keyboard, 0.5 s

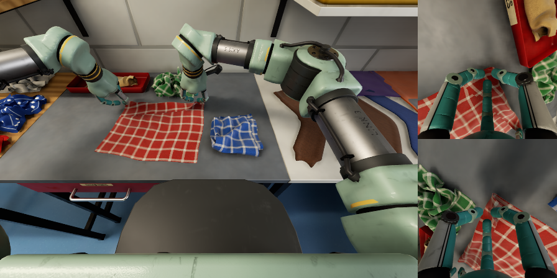R -53 381 510, -4 93 37, -8 37 -93, 17, tips 0 -18 146, 14 8 145, -14 7 145. L -343 384 494, 1 93 38, -10 -37 92, 15, tips 0 17 146, 12 -7 145, -13 -7 145. Base. Head 0 52. Camera 1207, 0 79 62, 100 0 0

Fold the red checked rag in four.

R> d1 r22 s17 k3 e1 z22 thumb 0 -2 -1 index 4 2 0 middle -3 1 0 L> a3 r20 s14 k3 z24 thumb 0 2 0 index 2 -1 0 middle -2 -2 0
